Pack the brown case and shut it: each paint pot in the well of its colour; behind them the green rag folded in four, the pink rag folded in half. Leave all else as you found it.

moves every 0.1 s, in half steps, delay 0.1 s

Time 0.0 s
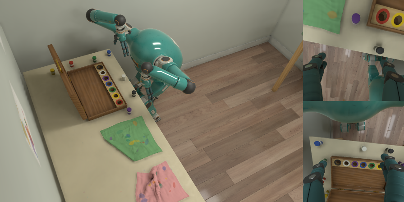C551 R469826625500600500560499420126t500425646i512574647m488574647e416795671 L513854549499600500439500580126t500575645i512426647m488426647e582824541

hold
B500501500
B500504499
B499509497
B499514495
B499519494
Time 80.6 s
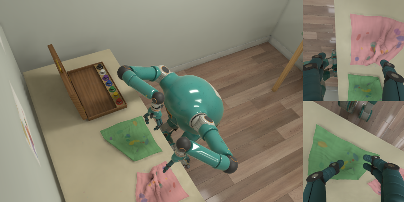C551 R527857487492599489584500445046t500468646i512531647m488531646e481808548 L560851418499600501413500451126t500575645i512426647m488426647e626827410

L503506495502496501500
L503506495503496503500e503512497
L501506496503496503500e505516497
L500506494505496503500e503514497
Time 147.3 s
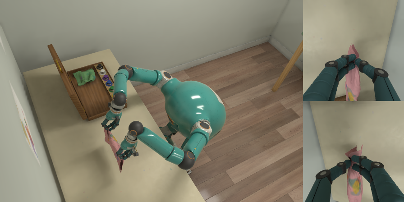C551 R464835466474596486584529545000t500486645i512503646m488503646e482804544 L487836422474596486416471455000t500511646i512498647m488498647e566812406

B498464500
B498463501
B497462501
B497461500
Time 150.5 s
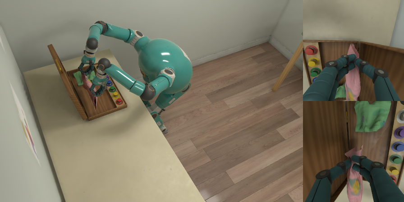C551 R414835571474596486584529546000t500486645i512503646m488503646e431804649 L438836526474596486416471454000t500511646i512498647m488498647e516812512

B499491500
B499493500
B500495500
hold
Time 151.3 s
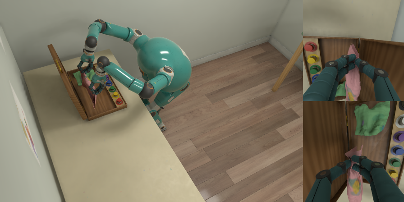C551 R413835574474596486584529546000t500486645i512503646m488503646e429804653 L436836530474596486416471454000t500511646i512498647m488498647e514812516

hold
hold
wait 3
R486508493499500502500 L485508491499500502500
R471516484497500505500 L471516483497500505500
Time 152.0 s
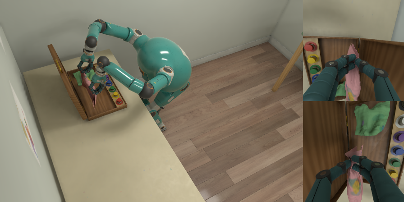C551 R412836574473595485584530545000t500486645i512503646m488503646e429804653 L435836529474595485416470454000t500511646i512498647m488498647e514812516

R457524476498500507500 L457524476498500507500
R450528471496500509500 L450528471496502509500
R459534477494500510500 L459534475494502510500
R476540487494500510500 L476540487494500510500
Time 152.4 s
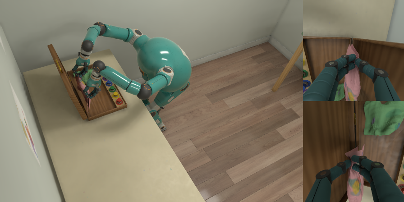C551 R403841569469594483582535544000t500486645i512503646m488503646e429807650 L426841524469594483418465456000t500511646i512498647m488498647e511814517

R502544501494500510500e483510523 L500544500494500510500
R522548513496500507500e482506533 L521548511496500509500
R536550520497500505500e482508533 L535550518496500507500
R541552523497500505500e484508527 L540550521
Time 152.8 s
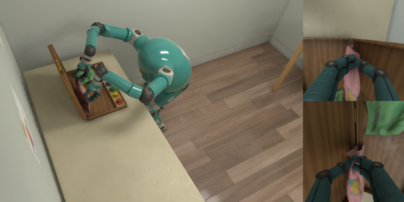C551 R404851570463591480580542543000t500486645i512503646m488503646e425810654 L427851525463591480420458457000t500511646i512498647m488498647e515819513

R543552524 L543550522
R546550526 L545550524
R548550527 L548552525500500500500
R546550528 L548550525
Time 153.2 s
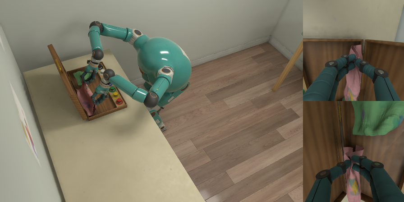C551 R415863575461590479579544543000t500486645i512503646m488503646e421813661 L438864531461590479421456458000t500511646i512498647m488498647e524823507

R544550526 L545548524
R543546522 L541546523
R538540519501500498500e497504503 L535540518e523504494
R529532517 L531532515
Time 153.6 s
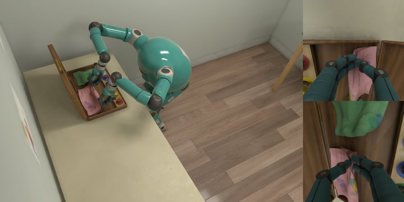C551 R423873580461590479579544543000t500486645i512503646m488503646e420815662 L446873535462590479421456458000t500511646i512498647m488498647e529826505

R524526515 L526526514
R522524513 L521524511
R512514507 L512514505
hold
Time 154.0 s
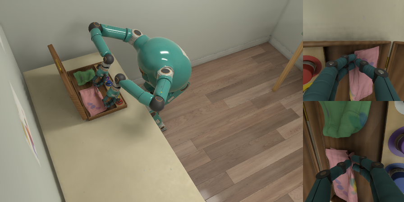C551 R429878583462590479579544543000t500486645i512503646m488503646e420816662 L452878538462590479421457458000t500511646i512498647m488498647e532827504

R500500500 L500500500
hold
Lt500492497
Rt500501500i500502500m500502500 Lt500496497i500500498m500500498
Rt500497501i500510501m500510501 Lt500503498i500490499m500490499
Rt500494501i500515501m500515501 Lt500508499i500484499m500484499
Ri500513501m500514501 Lt500509500i500485500m500484500
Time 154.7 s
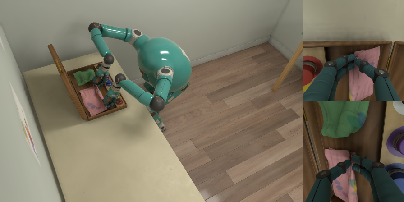C551 R429878583462590480579543543002t500486645i512506646m488505646e420816662 L452878538462590479420457458000t500511645i512496646m488496646e532827504

Rt500496500 Lm500490501
Ri500504500m500504500
hold
R500496500 L500498502
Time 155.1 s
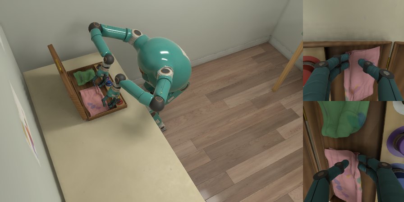C551 R429878583462590480579543543021t500480645i512518647m488519647e420816662 L452878538462590479420457458021t500520645i512481646m488482647e532827504

R505484503 L505484503
R507468504 L510466506
R510452506 L512450505
R509440504 L509440504
